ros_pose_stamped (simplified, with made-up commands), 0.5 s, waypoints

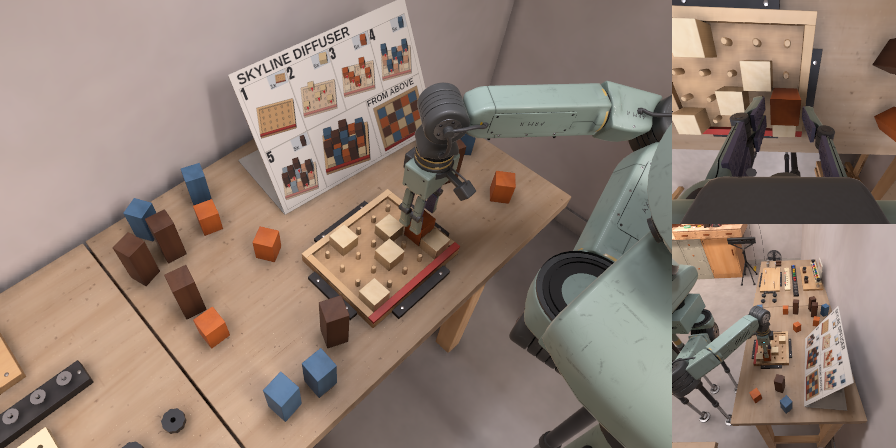R 544 -40 951, 0 1 -100, 11 -99 -1, 47. Base. Camera 168 457 1749, 46 -36 -81, -62 -79 0
pose: {position: {x: 0.5445, y: -0.0398, z: 0.9514}, orientation: {x: -0.999, y: -0.053, z: 0.000, w: 0.003}}
gripper: {position: 0.0474}
base: {forward: 0.0000, left: 0.0000, turn_left: 0.000}

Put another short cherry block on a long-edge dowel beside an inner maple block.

pose: {position: {x: 0.5644, y: -0.0072, z: 0.9804}, orientation: {x: -0.978, y: -0.210, z: -0.001, w: 0.002}}
gripper: {position: 0.0638}
base: {forward: 0.0000, left: 0.0001, turn_left: 0.000}
